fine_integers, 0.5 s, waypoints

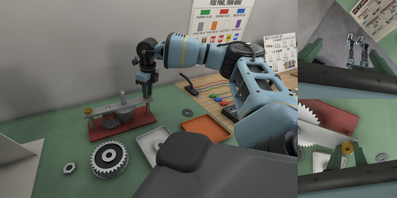R 477 -501 134, 1 0 -100, 4 -100 0, 27. L 425 261 398, 0 0 -100, 0 -100 0, 110. Base. Head -54 36. Camera 155 -71 493, 48 -65 -58, -81 -59 0
47735,-50104,13396,31387,650,135,2691,42540,26060,39835,-31410,6,2,11000,0,0,0,-9371,6236

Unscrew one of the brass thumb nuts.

47744,-50098,13296,31337,650,23,3891,42535,26067,39836,-31411,6,2,11000,-10,-7,-1,-9356,6238
